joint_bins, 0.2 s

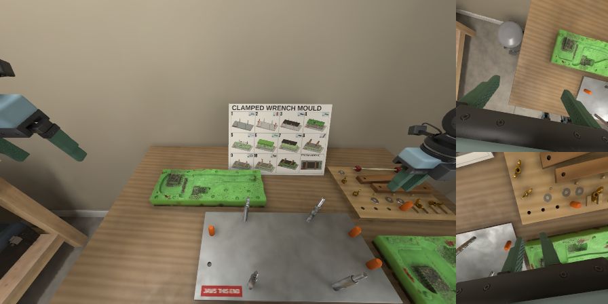R joints 112 77 -79 99 91 -99 22, 458 -481 167, 0 0 -100, 0 -100 0, 28. L joints 113 68 -51 117 97 -115 49, 424 363 313, 22 0 -98, 1 -100 0, 110. Torso joints 418. Base. Head 0 40. Camera 193 0 514, 77 0 -64, 0 -100 0

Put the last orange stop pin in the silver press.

118 131 128 98 122 138 94 66 128 128 128 128 128 128 128 255 128 128 128 128 128 128
